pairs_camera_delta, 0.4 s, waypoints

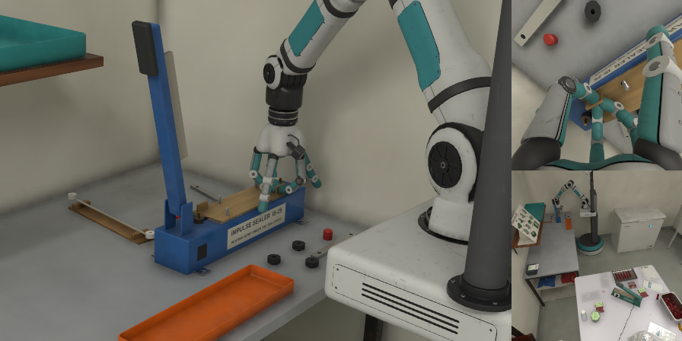R 47 45 1750, -4 94 33, -80 -23 55, 3, tips 0 -8 132, 100 -32 140, 6 9 132, -5 9 132, -96 -31 142. Base. Camera 1498, 5 -94 -33

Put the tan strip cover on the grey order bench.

position x=+0 y=-9 z=-3 rotation rx=-0.1 ry=+0.0 rz=-0.1 grip=+3 thumb thumb_x=+0 thumb_y=+20 thumb_z=-21 index index_x=-3 index_y=+1 index_z=+2 middle middle_x=-12 middle_y=-18 middle_z=-20 ring ring_x=+12 ring_y=-18 ring_z=-20 little little_x=-3 little_y=-1 little_z=-3 | base forward=+0 left=+0 turn_left=+0.0
